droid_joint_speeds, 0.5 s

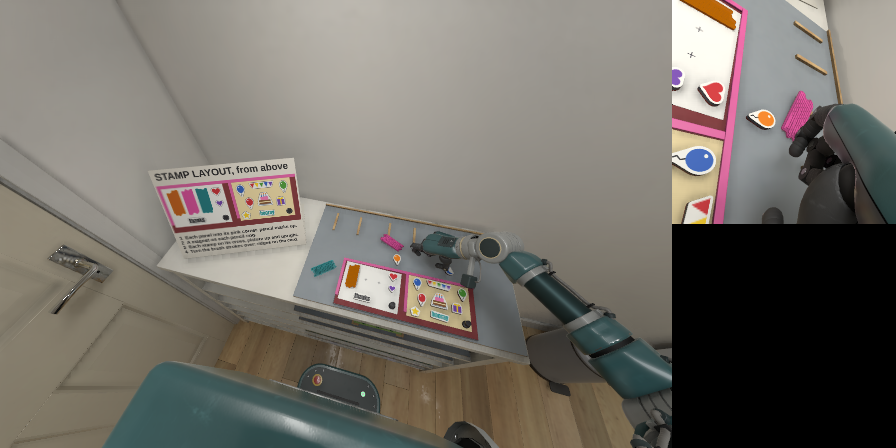R joints 33 55 -52 97 80 -49 -44, 501 -183 64, 8 -3 -100, 39 92 0, 31, tips 16 14 110, 16 78 109, 6 44 74, -10 40 66, -21 39 59. Torso joints 835. Base. Head 14 54. Camera 124 13 696, 57 15 -81, 24 -97 0

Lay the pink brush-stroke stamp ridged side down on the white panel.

[0.36, -0.49, -0.09, -0.60, 0.40, -0.70, -1.50, 0.75, 0.001, 0.009, 0.000, 0.004, -0.013, -0.007, 0.000, 0.000, -0.003, 0.000, 0.000, 0.000, 0.000, 0.000, 0.000, 0.000, 0.000, 0.000, 0.000, 0.00, 0.00]
